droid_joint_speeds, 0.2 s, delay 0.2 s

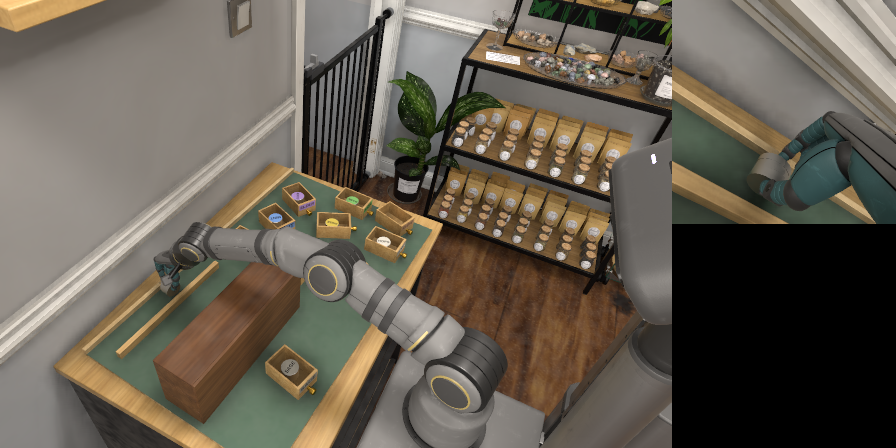R joints 11 71 18 42 -29 32 24, 726 -36 45, 2 9 -100, 97 -23 0, 11, tips 13 23 104, 13 56 105, 6 37 58. Torso joints 481. Base. Camera 98 482 939, 29 -68 -68, -89 -45 7

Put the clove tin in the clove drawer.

[0.02, -0.19, 0.04, 0.00, 0.06, 0.19, -0.06, 1.00, 0.000, 0.000, 0.000, 0.000, 0.000, 0.000, 0.000, 0.000, 0.000, 0.000, 0.000, 0.000, 0.00]
